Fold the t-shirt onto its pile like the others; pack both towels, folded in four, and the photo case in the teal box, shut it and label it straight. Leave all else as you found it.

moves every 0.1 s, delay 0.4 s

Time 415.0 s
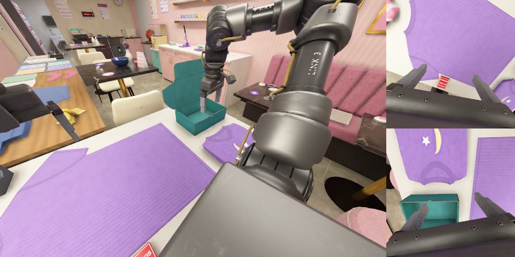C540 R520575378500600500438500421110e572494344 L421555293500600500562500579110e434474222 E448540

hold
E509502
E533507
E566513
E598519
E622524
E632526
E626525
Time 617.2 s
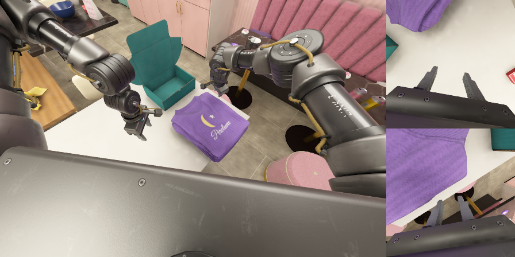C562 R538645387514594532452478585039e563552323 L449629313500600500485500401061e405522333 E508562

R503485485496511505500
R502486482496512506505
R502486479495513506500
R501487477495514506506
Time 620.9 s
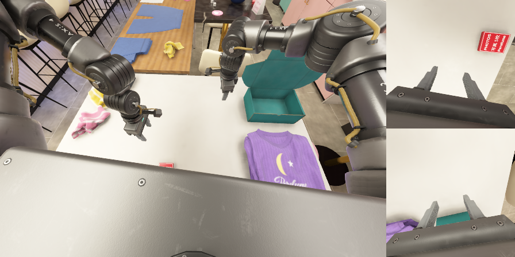C562 R540629368506599513498487599060e579539322 L449630312500600500485500401061e408519333 E508562

B508500501
B523500499
B537500499
B544500499
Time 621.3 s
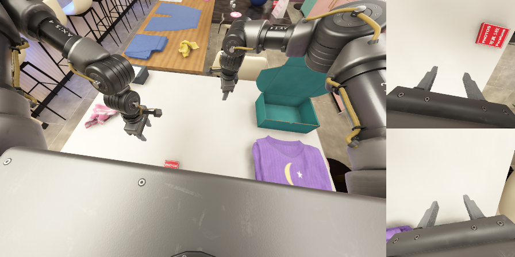C562 R540629368506599513498487599060e579539322 L449630312500600500485500401061e407520333 E508562

B540500499
B528500499
B512500500
hold
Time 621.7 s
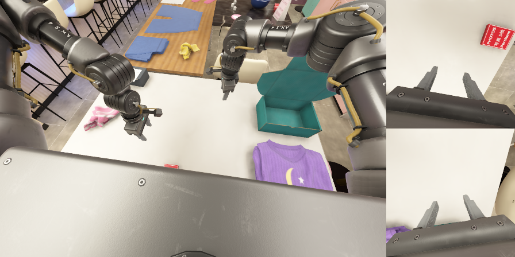C562 R540628369506599514498486599060e579539324 L449629313500600501485501401061e405522335 E508562

hold
hold
hold
hold
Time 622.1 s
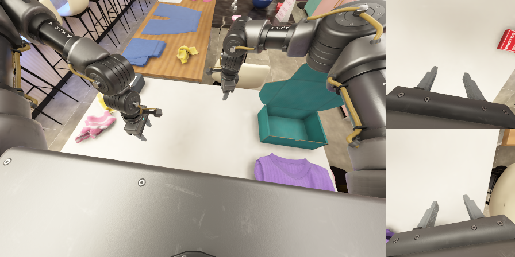C563 R540630366506599512498488599060e579538317 L448630311500600499485499401061e405522329 E508562

hold
hold
hold
hold
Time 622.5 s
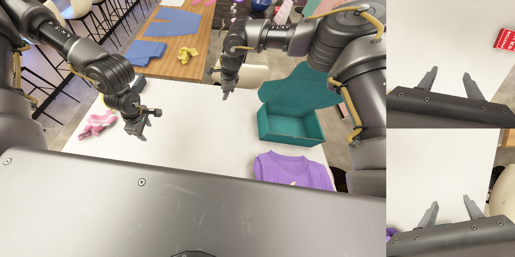C562 R540627369506599514497486599060e579539324 L449629313500600501485501401061e405522335 E508562

hold
E503498
E521490
E551476
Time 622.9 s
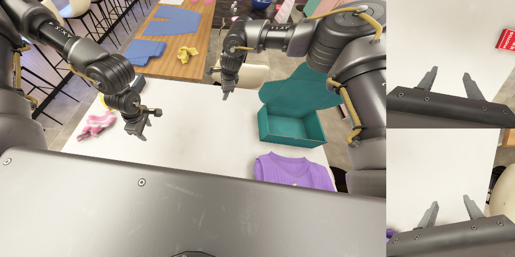C562 R540628368506599513498487599060e579539322 L449630313500600500485500401061e405522333 E508562

E585460
E610448
E619443
E611447
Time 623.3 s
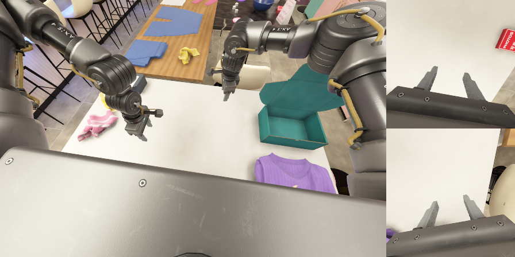C562 R543629367506599513500487599060e581539319 L450630313500600500483500401061e407522334 E509561

E585459
E551476
hold
hold
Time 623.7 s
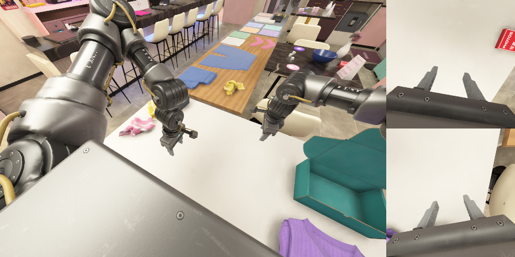C551 R593632336511599510539487591060e609542277 L487633323500600500445500417061e456526360 E533550

hold
hold
hold
hold
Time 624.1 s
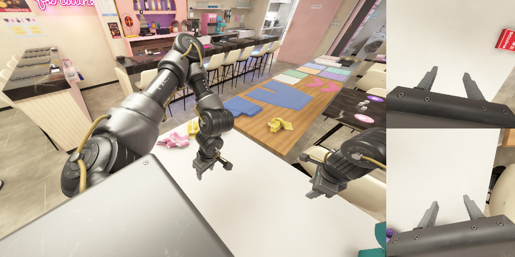C543 R620635303513599506564487576060e618545242 L514636322500600500423500436061e495529366 E550542

L493500518500506500507e468513515
L485500536500512500515e438523525
L479500548500515500500e422525525
L478501548500515500510e428523516
L480500546500515500500e438517507
